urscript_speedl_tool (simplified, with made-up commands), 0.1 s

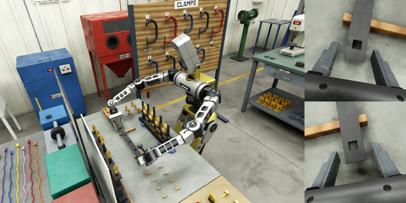R -305 993 1196, 32 79 -53, -86 0 -51, 55. L -104 993 859, -32 79 53, 86 0 51, 55. Base. Camera 1019, -2 53 85, 100 4 0

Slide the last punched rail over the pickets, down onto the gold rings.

right: speedl(in_tool([0.000, 0.000, 0.000, 0.00, 0.00, 0.00]), a=5)
right: rq_move(128)
left: speedl(in_tool([-0.001, 0.000, 0.004, 0.00, 0.00, 0.00]), a=5)
left: rq_move(128)
set_base([0.000, 0.000, 0.00])
